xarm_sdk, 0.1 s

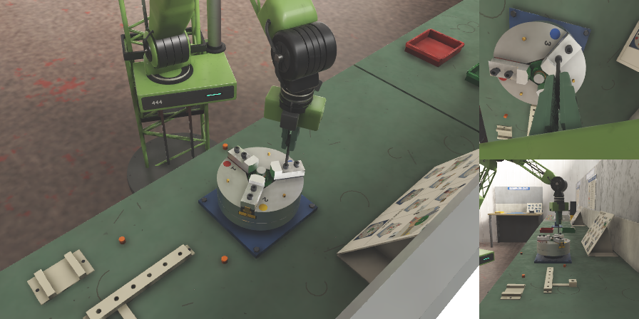R 788 179 197, 0 0 -100, 57 82 0, 5. Base. Camera 1393 -103 838, -67 19 -72, 25 97 2
arm.set_servo_cartesian([788.0, 179.5, 196.6, -179.9, 0.0, 145.3])
arm.set_gripper_position(44)
base.move(0.0, 0.0, 0.0)

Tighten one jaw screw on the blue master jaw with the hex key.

arm.set_servo_cartesian([788.0, 179.5, 190.6, -179.9, 0.0, 147.9])
arm.set_gripper_position(0)
base.move(0.1, -0.1, 0.0)
